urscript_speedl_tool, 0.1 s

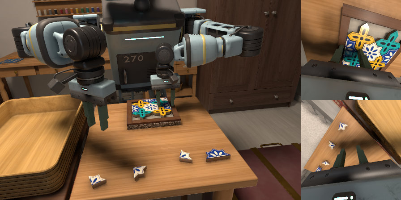R -153 284 465, -2 100 0, -88 -2 48, 34. L 46 384 764, 1 100 0, -100 1 -10, 45. Base. Camera 432, -2 43 90, 100 5 0

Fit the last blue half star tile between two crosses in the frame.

speedl(in_tool([0.000, 0.000, 0.000, 0.00, 0.00, 0.00]), a=5) # right
rq_move(176) # right
speedl(in_tool([0.014, 0.001, -0.060, 0.00, 0.00, 0.00]), a=5) # left
rq_move(150) # left
set_base([0.000, 0.000, 0.00])
